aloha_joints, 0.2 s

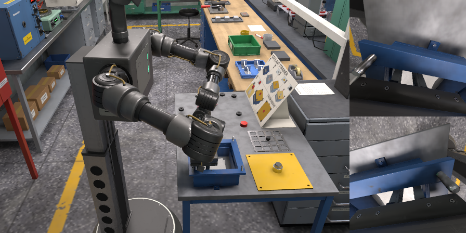R joints 81 30 -113 116 -58 -16 72, 400 -159 891, -3 17 -99, -99 -15 0, 23. L joints 78 -3 -109 99 -64 -18 109, 384 -56 890, 2 -17 -99, 99 16 0, 23. Torso joints 840. Base. Camera 441 -1151 1814, -13 83 -54, 99 14 -3
[1.368, -0.059, -1.904, 1.734, -1.117, -0.307, 1.901, 0.21, 1.415, 0.521, -1.978, 2.030, -1.013, -0.285, 1.265, 0.21, 0.840, 0.000, 0.000, 0.000]

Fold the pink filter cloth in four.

[1.401, -0.057, -1.876, 1.778, -1.149, -0.290, 1.946, 0.21, 1.452, 0.527, -1.962, 2.077, -1.044, -0.266, 1.312, 0.21, 0.841, 0.000, 0.000, 0.000]
